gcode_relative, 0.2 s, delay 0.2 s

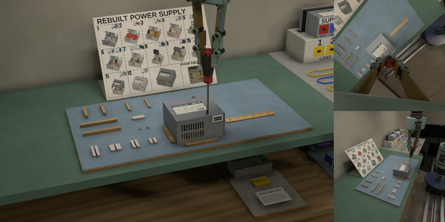R 895 -95 281, 0 -1 -100, -85 52 -1, 30. Base. Camera 914 1263 816, 7 -89 -46, -100 -6 -3

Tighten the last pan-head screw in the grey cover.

G91 G1 X0.2 Y1.2 Z0.0 A-0.1 B0.1 C-14.9 S21.1
